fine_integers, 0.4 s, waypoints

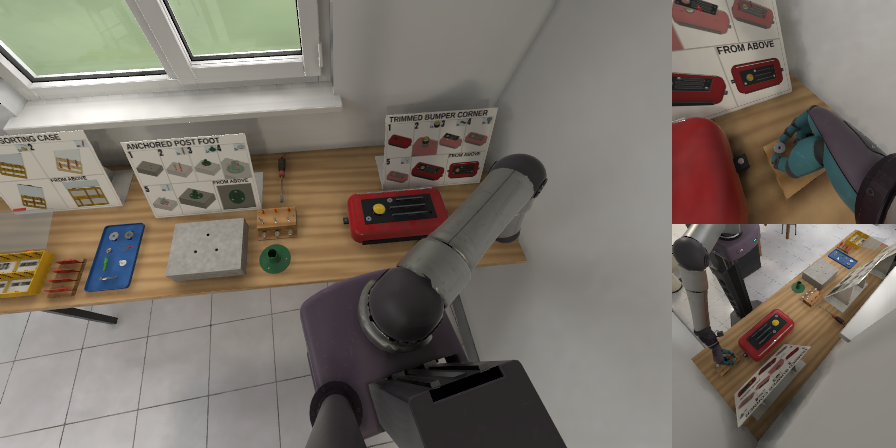R 379 -507 36, 46 28 -84, 52 -85 1, 12, tips 15 28 124, 15 66 126, 7 44 74, -10 41 66, -21 39 59. Base. Camera 3 132 956, 45 -13 -88, -28 -96 0
37861,-50666,3588,-27750,-7819,-8137,1176,1529,2788,12443,1513,6565,12584,665,4362,7375,-955,4068,6594,-2144,3947,5937,0,0,0

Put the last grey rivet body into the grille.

37926,-50617,4092,-27719,-7876,-8126,484,1533,3182,12349,1538,5927,12489,665,4366,7229,-955,4068,6444,-2144,3947,5788,-1,0,0
